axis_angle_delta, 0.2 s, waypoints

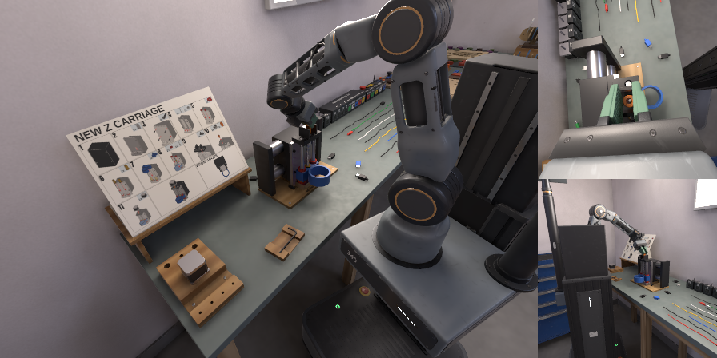R 75 -420 270, -67 -25 -71, -34 94 -1, 18. Base. Camera 509 241 637, -30 -74 -61, -90 43 -8

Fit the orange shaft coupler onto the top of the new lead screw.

position: 0.1 -0.1 0.0; rotation: 0.17 -0.82 -0.55 0.1; gripper: 0.0
base: 0.0 0.0 0.0
